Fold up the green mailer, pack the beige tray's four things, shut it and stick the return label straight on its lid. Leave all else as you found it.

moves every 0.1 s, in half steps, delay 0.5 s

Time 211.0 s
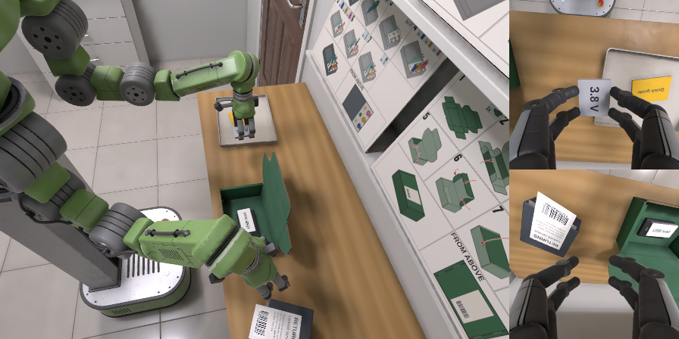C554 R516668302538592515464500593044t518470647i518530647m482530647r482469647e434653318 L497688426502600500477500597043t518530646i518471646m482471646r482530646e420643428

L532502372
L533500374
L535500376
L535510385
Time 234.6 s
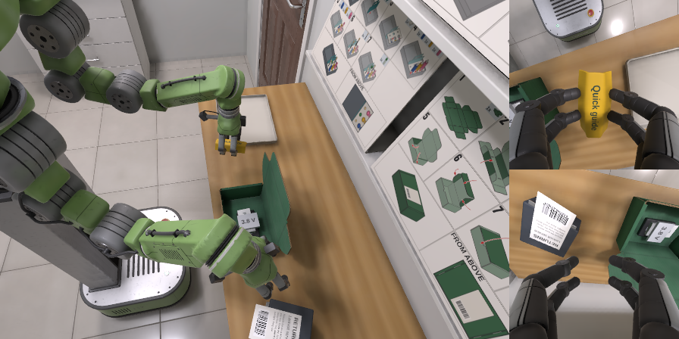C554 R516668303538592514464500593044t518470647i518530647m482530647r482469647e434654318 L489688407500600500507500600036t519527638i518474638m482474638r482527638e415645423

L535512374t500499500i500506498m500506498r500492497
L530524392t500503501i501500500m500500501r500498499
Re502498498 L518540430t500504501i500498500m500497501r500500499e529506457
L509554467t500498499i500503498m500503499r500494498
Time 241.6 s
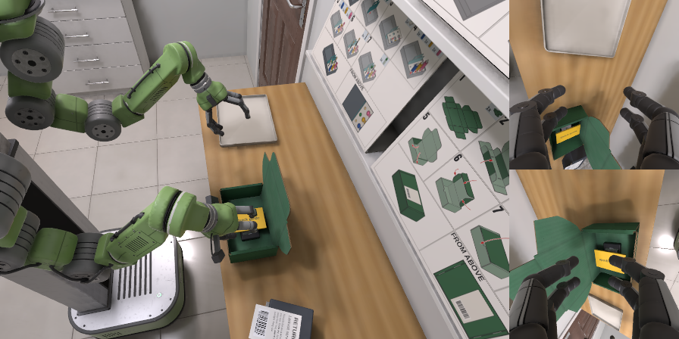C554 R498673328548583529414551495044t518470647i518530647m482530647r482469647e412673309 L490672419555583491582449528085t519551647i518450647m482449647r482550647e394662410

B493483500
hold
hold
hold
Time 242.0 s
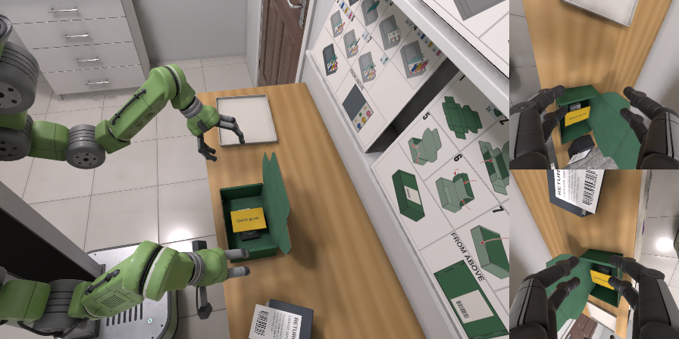C554 R495673305548583529414551496044t518470647i518530647m482530647r482469647e408672284 L486672397555583491582449527085t519551647i518450647m482449647r482550647e390662385

hold
hold
hold
hold
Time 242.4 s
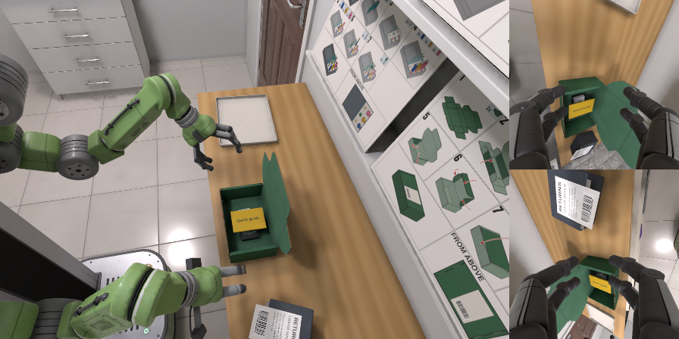C554 R493673297548583529414551496044t518470647i518530647m482530647r482469647e406672275 L484672388555583491582449527085t519551647i518450647m482449647r482550647e388662376

hold
hold
hold
hold
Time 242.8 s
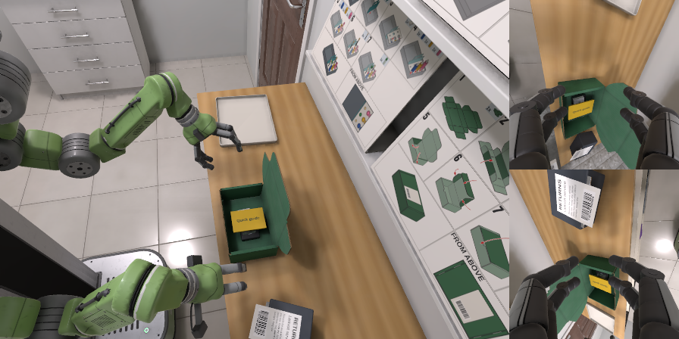C554 R493673297548583529414551496044t518470647i518530647m482530647r482469647e406672275 L484673389555583490582449527085t519551647i518450647m482449647r482550647e388662376

hold
hold
hold
R505496505501498504500t500504500i500496500m500496500r500505499 L504490501479482504500t500495500i500504500m500504500r500496500
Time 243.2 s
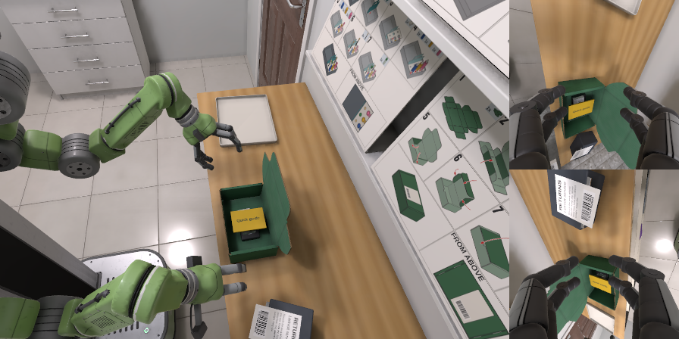C554 R493673297548583529414551496044t518470647i518530647m482530647r482469647e406672275 L485673389555583490582449527085t519551647i518450647m482449647r482550647e388662376

R515490509502496509500t500505500i500495500m500495500r500506499 L511482504460466509500t500489500i500509500m500510500r500491500
R522486512502496511500t500505500i500495500m500495500r500506500 L515478505453460513500t500488500i500512500m500512500r500488500
R524486513502496513500t500501500i500499500m500499500r500501500 L515478505452460515500i500512500m500512500r500488500
R528486515503494515500t500507498i500489497m500489497r500511497 L513476505452460515500t500496500i500512500m500512500r500488500
R529482518505492515500t500502500i500498500m500498500r500502500 L513476505454460518500t500492500i500512500m500512500r500488500
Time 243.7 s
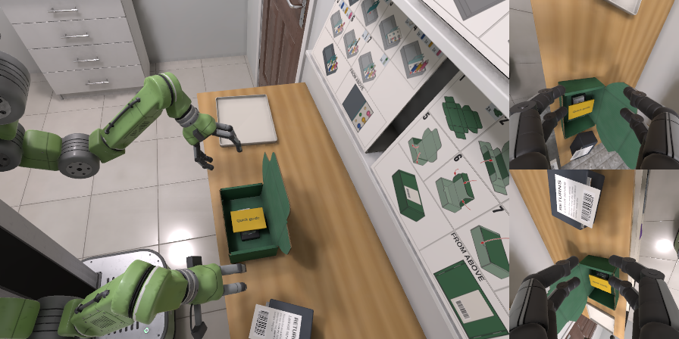C554 R493673297548583529414551496044t518470647i518530647m482530647r482469647e406672275 L484673389555583490582449527085t519551647i518450647m482449647r482550647e388662376

R533480518505492517500t500506499i500490498m500490498r500510498 L514478503453460522500t500489500i500512500m500512500r500488500e531476520
R537480519505492519500t500498501i500503501m500503501r500497501 L514478503455460522500t500488500i500506500m500506500r500494500
R541482522504492521500i500503501r500497501 L516480503455460524500t500495500i500505500m500505500r500495500
R543484522506492522500 L516482503456460526500t500495500i500504500m500504500r500496500
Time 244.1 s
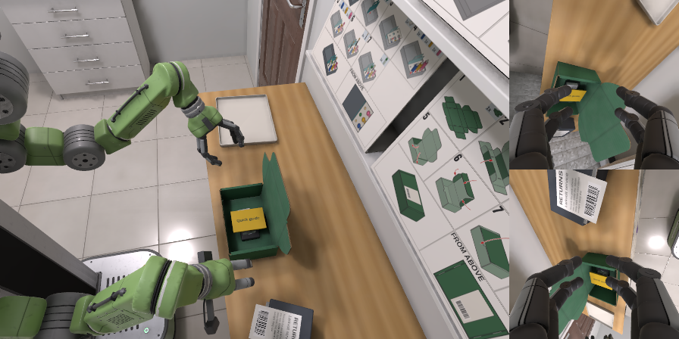C554 R497671300540586531411544494034t518475646i518525647m482525647r482475647e414667276 L488669389551583478573472563063t519539647i518460647m482460647r482540647e393656379

R545486521506492520500 L518480501458462529500t500494498i500511497m500511497r500489497e538486525
R545490519505492519500 L518482499458464531500t500498500i500502500m500502500r500498500
R545494519505492519500 L520484500457464533500t500494499i500508498m500508498r500491498
R544496516505492519500 L520484500459464535500t500501501i500497501m500497501r500503501
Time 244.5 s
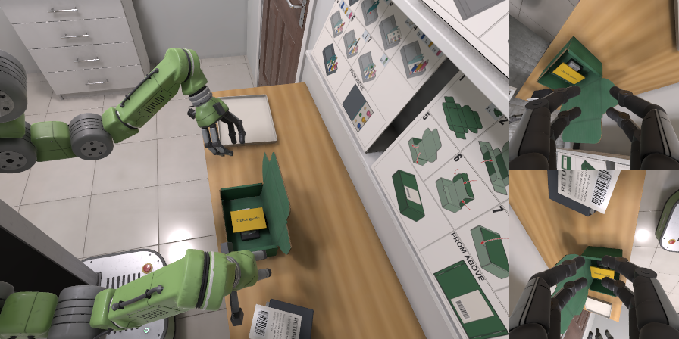C554 R503667303528589536406534490023t518480646i518519645m482519645r482481645e426657277 L490664390548581466555503584042t519530647i518472647m482472647r482528647e399649383

R540500514505492517500 L519486497461464535500i500497501m500497501
R538502513505494517500 L521486498462466538500
R535502511503494515500 L521488496462466540500
R531502510502496513500 L523490496464468542500
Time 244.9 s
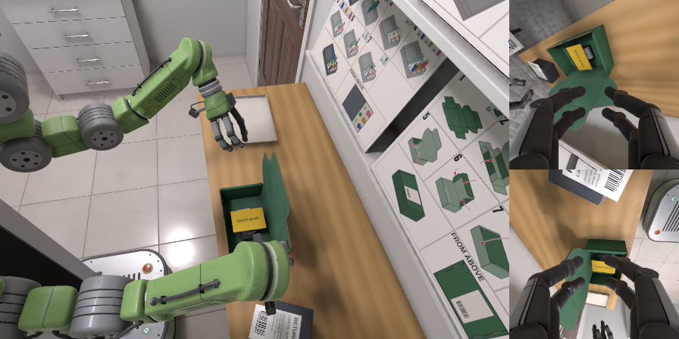C554 R514665309509591541403516484030t518477646i518523647m482523646r482477647e441645278 L495660390542577452520544588026t519522646i518480645m482480645r482520645e406645388

R527502509502496509500 L523494494466468542500e537476519
R521502506502496509500e534452502 L522492494465470544500e539492520
R517500505503498507500e528452503 L522494494467470547500e545502523
R513498505501498504500e524470502 L522494494469472547500e541492520
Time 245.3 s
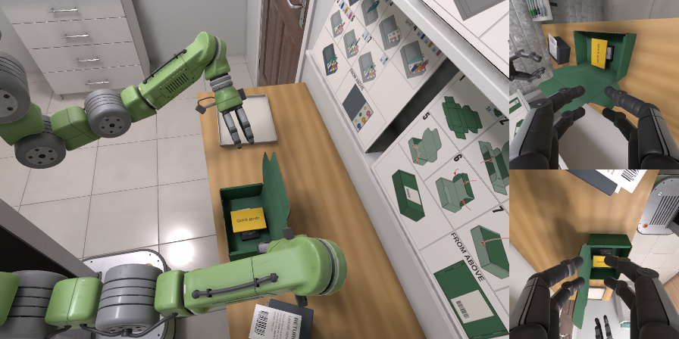C554 R523665313492590544402502478030t518477646i518523647m482523646r482477647e455633279 L500657389536571440483569571029t519523647i518478646m482478646r482522646e412636392

L522496492468472549500e539488520
L524492492470474549500
L522496492472476552500
L522494492472476552500
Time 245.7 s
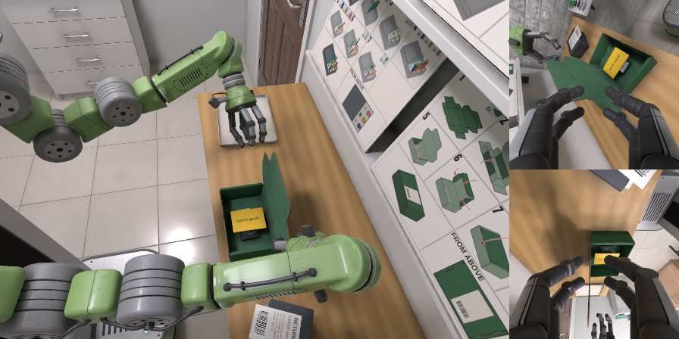C554 R529665315481587545404493474030t518477646i518523647m482523646r482477647e465624280 L505656388529564429445572542030t519523647i518477647m482477647r482522646e420631396

L522494492474478552500
L522496494476480552500
L520496494479484549500
L518494493484486544500
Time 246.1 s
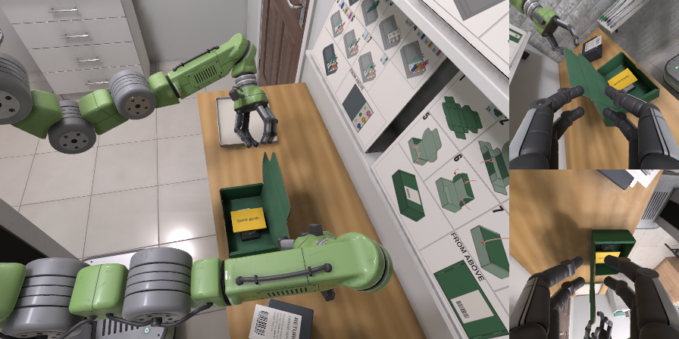C554 R531665315479587545404491473030t518477646i518523647m482523646r482477647e468620281 L510655386523557421419556516030t519523647i518477647m482477647r482522646e428627400

L515494495486488540500
L513496496487490536500
L505498497492492521500
Le498560498
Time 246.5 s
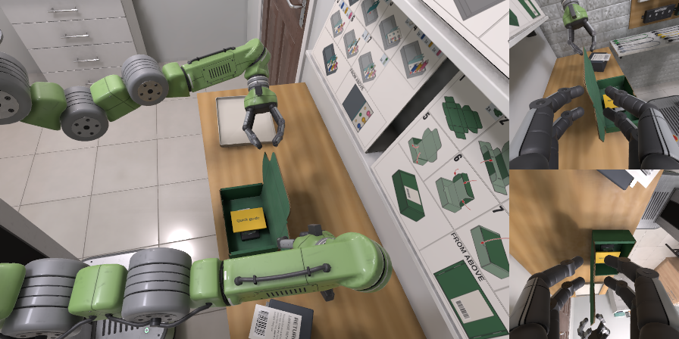C554 R531665315479587545404491473030t518477646i518523647m482523646r482477647e467620281 L516654385514546413401515492030t519523647i518477647m482477647r482522646e438619404

L494500497
Le496564497
hold
hold
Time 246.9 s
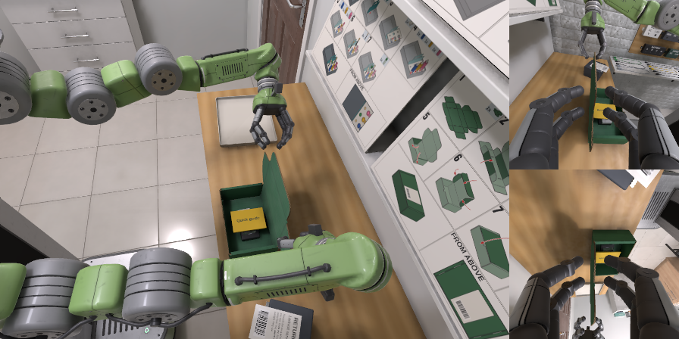C554 R531665315479587545404491473030t518477646i518523647m482523646r482477647e467620281 L520653384508539408403482484030t519523647i518477647m482477647r482522646e446613408

L493498497
R494498497
hold
L493498497
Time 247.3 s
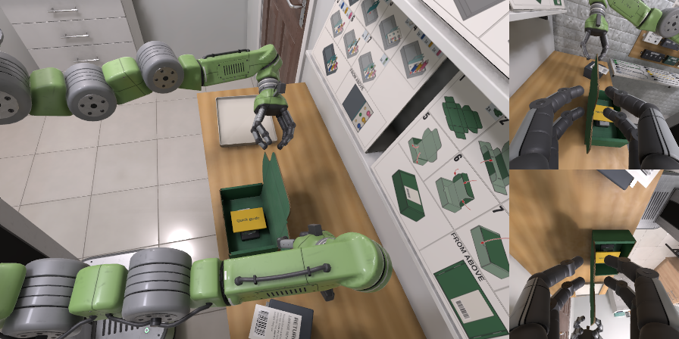C554 R531665315479587545404491473030t518477646i518523647m482523646r482477647e467620281 L520653383509538408404479482030t519523647i518477647m482477647r482522646e446613408

Le496564497
hold
R495506503502500500500 L496500489
R492522511506500501500 L497508471
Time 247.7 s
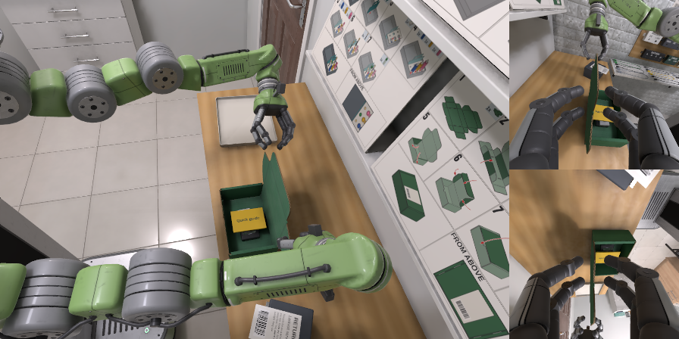C554 R531665315479587545404491473030t518477646i518523647m482523646r482477647e467620281 L520653383509538408404479482030t519523647i518477647m482477647r482522646e446613407

R487536516507502503500 L500514457500500498500
R486540518509502504500 L501516451
R488538518509502504500 L501516453501500496500
R488540518509500504500 L498516455
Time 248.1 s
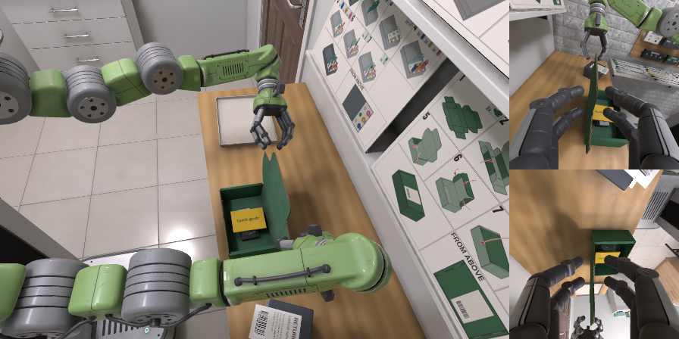C554 R531665315479587545404491473030t518477646i518523647m482523646r482477647e467620280 L520653383509538408404479482030t519523647i518477647m482477647r482522646e446614407

R489530516508500501500 L498512465
R492514509 L497506481500502498500
hold
hold
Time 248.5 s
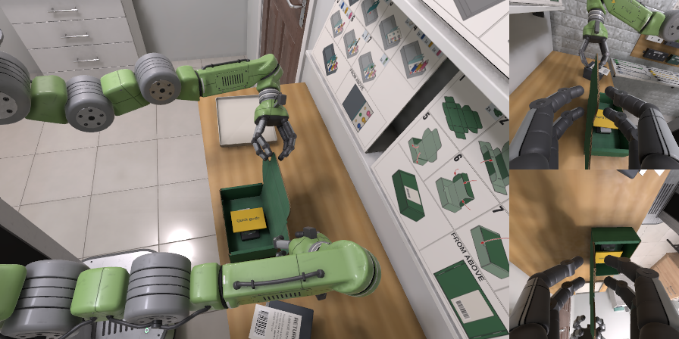C554 R530673319477583550404490474030t518477646i518523647m482523646r482477647e466626281 L521656375509538408404480482030t519523647i518477647m482477647r482522646e445618403

Le494560497
Le494560497
hold
hold
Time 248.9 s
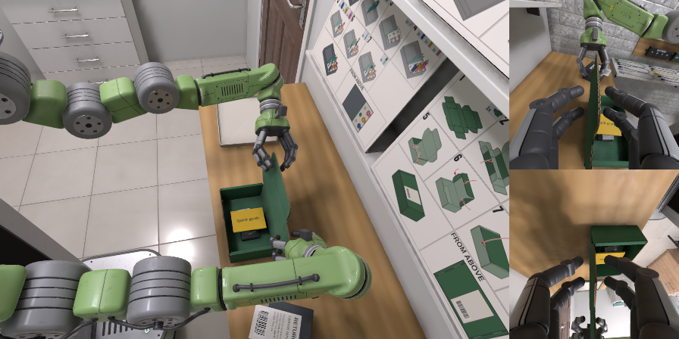C554 R528678322476581554404490473030t518477646i518523647m482523646r482477647e466630281 L522659369509539408403482483030t519523647i518477647m482477647r482522646e444622399

L496498499
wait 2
Rt500505500i500495500m500496500r500505500 Lt500495500i500505500m500505500r500496500
hold
Ri500495500m500496500r500505500 Lt500495500i500505500m500505500r500496500
Rt500505500i500495500m500496500r500505500 Lt500495500i500505500m500505500r500496500
Ri500495500m500496500r500505500 Lt500495500i500505500m500505500r500496500
Rt500505500i500495500m500496500r500505500 Lt500495500i500505500m500505500r500496500
Rt500505500i500495500m500496500r500505500 Lt500495500i500505500m500505500r500496500
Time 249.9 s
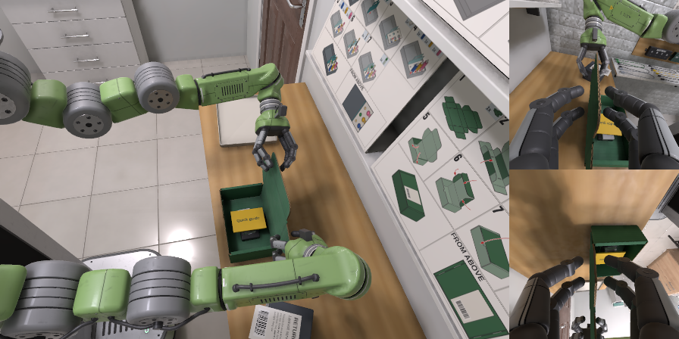C554 R528678322476581554404490473029t518478646i518522647m482522646r482478647e466630281 L522659369509539408403482483028t519522647i518478647m482478647r482522646e444622399

Rt500505500i500495500m500496500r500505500 Lt500495500i500505500m500505500r500496500
Rt500505500i500495500m500496500r500505500 Lt500495500i500505500m500505500r500496500
Rt500505500i500495500m500496500r500505500 Lt500495500i500505500m500505500r500496500
Rt500505500i500495500m500496500r500501500 Lt499500500i500505500m500501500r500496500
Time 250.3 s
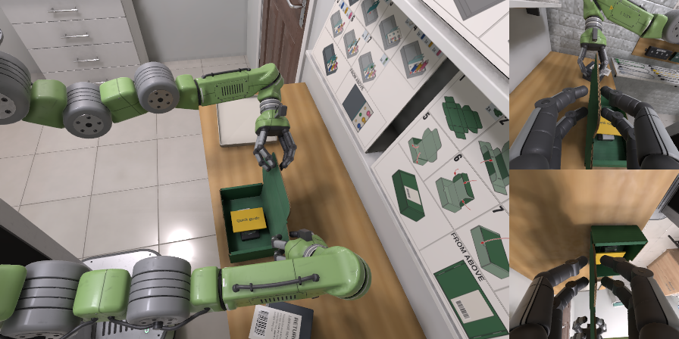C554 R528678322476581554404490473016t518485646i518516647m482517646r482484647e466630281 L522659369509539408403482483015t519515647i518484647m482484647r482517646e444622399

Rt500504500i500499499m500496500 Li500505499r500496500
Rt500499500i500499499m500496500 Lt500501499i500501499r500496500
Rm500496500 Lr500496500
Rm500495500 Lt500494498i500506497m500507497r500495498
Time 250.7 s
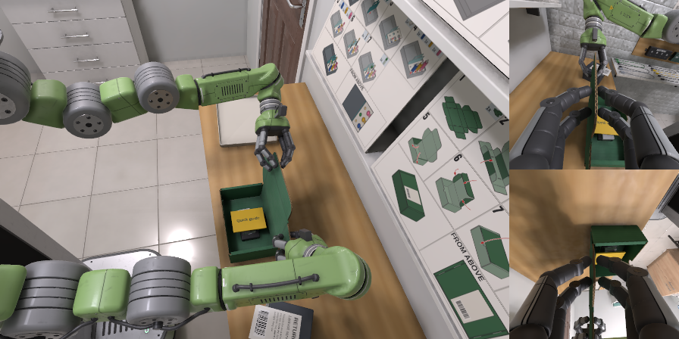C554 R528678322476581554404490473004t518490646i518510647m482513646r482489647e466630281 L522659369509539408403482483004t519510647i518490647m482489647r482512646e444622399

Rt500511495i500485493m500488494r500515493 Lt500484493i500522489m500522489r500481490
Rt500522489i500472484m500475484r500529484 Lt500476486i500534478m500534478r500469479
Rt500529482i500463474m500465474r500539473 Lt500473484i500537474m500537475r500465475
Rt500527483r500537475 L494496499501498492500e492518499
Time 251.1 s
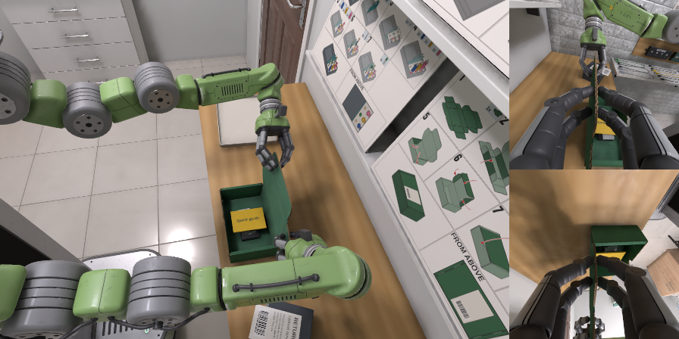C554 R528678322477581554404490473000t518493647i518510647m482509646r482490647e466630281 L522659369509539408403482483001t518510647i518493647m482490647r482509646e444622399

L488496500505498474500t500474484
Rr500535476 L478498498509500453500m500535476
L470498496513502433500
L468502496513502419500
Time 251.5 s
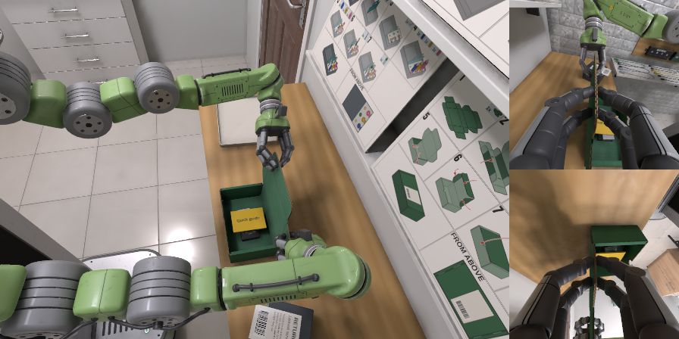C554 R528679322476581554404490473000t518495646i518508646m482506646r482492646e466630281 L522659369509539408403482483000t518508646i518495646m482493646r482506645e444622399

L469508494515502411500
L471514494517502408500
L474520497518500406500
L478524498516500405500
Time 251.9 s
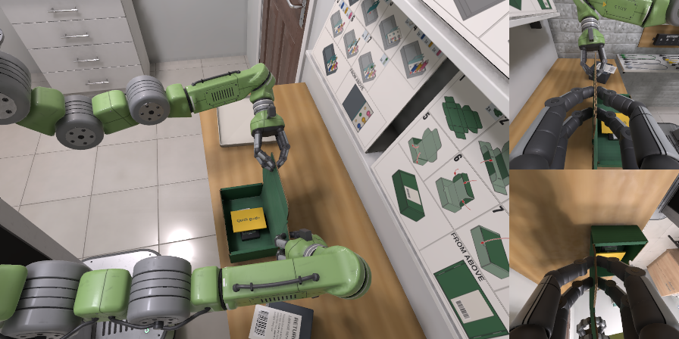C554 R528679322476581554404490473000t518495646i518508646m482506646r482493646e466631281 L520659369517540410402501481000t518507646i518495646m482494646r482506645e437630397

L480528498516502405500
L486530499518502406500
L492532500518500406500
L498530502516498415500
